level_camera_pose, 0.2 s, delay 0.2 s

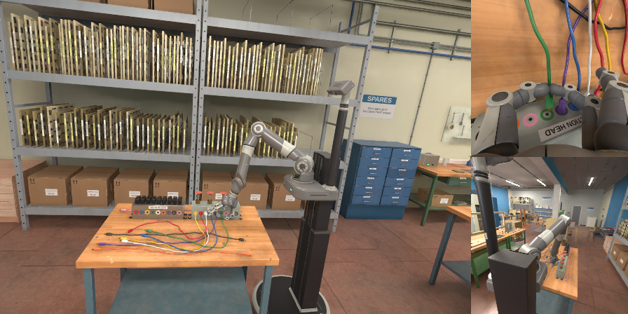R -28 869 1675, -36 93 -10, -92 -37 -11, 0, tips 0 -12 159, 30 95 176, 0 9 162, -30 95 176. Base. Camera 925, 2 24 97, 100 -8 0
R493717669464593490408463489000t500500500i500500500m500500500r500500500 B500500500

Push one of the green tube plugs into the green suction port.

R493718670464593489407464493000t500517489m500474482
